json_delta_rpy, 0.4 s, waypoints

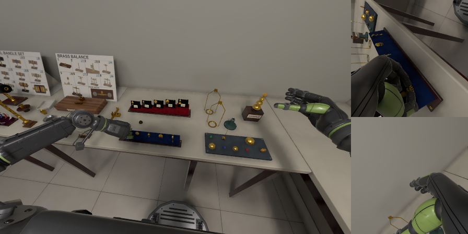R 451 -322 311, 68 70 -20, 72 -70 0, 96, tips 15 -12 123, 21 106 124, 4 106 125, -13 107 122, -28 104 102. L 425 306 37, 50 9 -86, 13 98 17, 2, tips 18 -33 107, 19 -57 108, 6 -43 69, -10 -41 61, -22 -40 55. Base. Camera 100 9 553, 68 8 -73, 11 -99 0

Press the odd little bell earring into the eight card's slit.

{"right": {"position": {"x": 0.1, "y": 0.0, "z": 0.0}, "thumb": {"thumb_x": 0.0, "thumb_y": 0.1, "thumb_z": 0.0}}, "left": {"position": {"x": 3.7, "y": -0.1, "z": 10.5}, "grip": 0.00, "thumb": {"thumb_x": 0.1, "thumb_y": -1.1, "thumb_z": -0.9}, "index": {"index_x": 0.8, "index_y": 3.0, "index_z": -1.9}, "middle": {"middle_x": -0.1, "middle_y": 0.0, "middle_z": -0.1}, "ring": {"ring_x": -0.1, "ring_y": -0.3, "ring_z": 0.0}, "little": {"little_x": 0.2, "little_y": -0.1, "little_z": -0.2}}}
